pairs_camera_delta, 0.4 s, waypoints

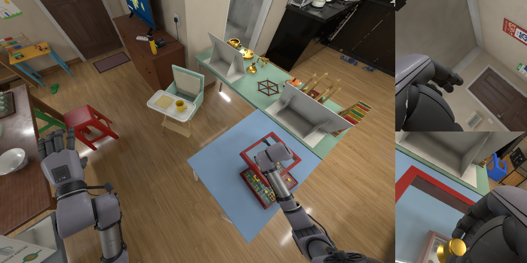R 433 131 749, 2 47 88, 93 -34 16, 19, tips 15 29 124, 22 64 125, 5 62 125, -12 42 56, -28 40 51. L -409 49 445, -51 -42 75, 5 86 51, 96, tips 15 12 123, 26 -105 124, 5 -106 125, -16 -106 122, -40 -102 103. Base. Camera 863, 0 -48 -88

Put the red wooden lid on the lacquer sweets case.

R: position x=+1 y=+85 z=-34 rotation rx=-0.1 ry=+0.9 rz=+1.1 grip=-15 thumb thumb_x=+2 thumb_y=+20 thumb_z=-6 index index_x=-1 index_y=-10 index_z=-3 middle middle_x=+0 middle_y=-11 middle_z=-4 ring ring_x=+0 ring_y=+0 ring_z=+0 little little_x=+0 little_y=+0 little_z=+0 | L: position x=+0 y=+0 z=+0 rotation rx=-0.1 ry=+0.0 rz=-0.1 | base forward=+0 left=+0 turn_left=+0.0
